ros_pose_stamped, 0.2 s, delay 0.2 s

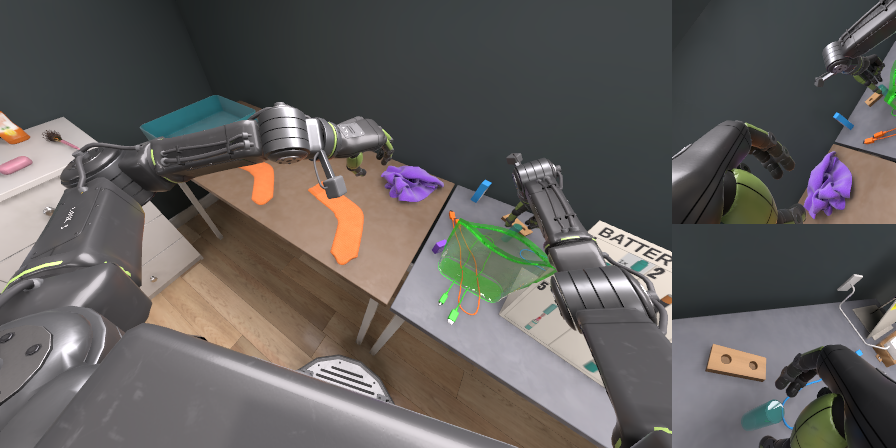R 649 -403 85, 1 1 -100, 25 -97 -1, 48, tips 15 15 124, 24 78 125, 7 78 125, -10 40 66, -21 39 59. L 502 52 315, 46 -18 -87, -57 70 -44, 34, tips 15 -22 124, 24 -71 125, 6 -71 125, -10 -40 66, -22 -39 59. Base. Camera 97 20 617, 59 17 -79, 27 -96 0
right_pose: {position: {x: 0.6485, y: -0.4032, z: 0.0849}, orientation: {x: -0.992, y: -0.125, z: -0.003, w: 0.004}}
right_gripper: {position: 0.0481}
right_thumb: {thumb_x: 0.0147, thumb_y: 0.0149, thumb_z: 0.1244}
right_index: {index_x: 0.0236, index_y: 0.0782, index_z: 0.1255}
right_middle: {middle_x: 0.0066, middle_y: 0.0780, middle_z: 0.1254}
right_ring: {ring_x: -0.0103, ring_y: 0.0399, ring_z: 0.0658}
right_little: {little_x: -0.0213, little_y: 0.0395, little_z: 0.0591}
left_pose: {position: {x: 0.5016, y: 0.0523, z: 0.3153}, orientation: {x: -0.350, y: 0.901, z: -0.173, w: 0.188}}
left_gripper: {position: 0.0338}
left_thumb: {thumb_x: 0.0153, thumb_y: -0.0221, thumb_z: 0.1241}
left_index: {index_x: 0.0236, index_y: -0.0712, index_z: 0.1253}
left_middle: {middle_x: 0.0058, middle_y: -0.0706, middle_z: 0.1248}
left_ring: {ring_x: -0.0099, ring_y: -0.0400, ring_z: 0.0661}
left_little: {little_x: -0.0216, little_y: -0.0390, little_z: 0.0592}
base: {forward: 0.0000, left: 0.0000, turn_left: 0.000}

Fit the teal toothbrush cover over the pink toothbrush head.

right_pose: {position: {x: 0.6500, y: -0.4032, z: 0.0672}, orientation: {x: -0.992, y: -0.125, z: -0.005, w: 0.003}}
right_gripper: {position: 0.0357}
right_thumb: {thumb_x: 0.0148, thumb_y: 0.0211, thumb_z: 0.1244}
right_index: {index_x: 0.0236, index_y: 0.0709, index_z: 0.1255}
right_middle: {middle_x: 0.0066, middle_y: 0.0706, middle_z: 0.1254}
right_ring: {ring_x: -0.0104, ring_y: 0.0399, ring_z: 0.0657}
right_little: {little_x: -0.0216, little_y: 0.0395, little_z: 0.0585}
left_pose: {position: {x: 0.5016, y: 0.0522, z: 0.3152}, orientation: {x: -0.350, y: 0.901, z: -0.173, w: 0.188}}
left_thumb: {thumb_x: 0.0152, thumb_y: -0.0222, thumb_z: 0.1241}
left_index: {index_x: 0.0236, index_y: -0.0714, index_z: 0.1253}
left_ring: {ring_x: -0.0099, ring_y: -0.0399, ring_z: 0.0661}
left_little: {little_x: -0.0213, little_y: -0.0391, little_z: 0.0592}
base: {forward: 0.0000, left: 0.0001, turn_left: 0.000}
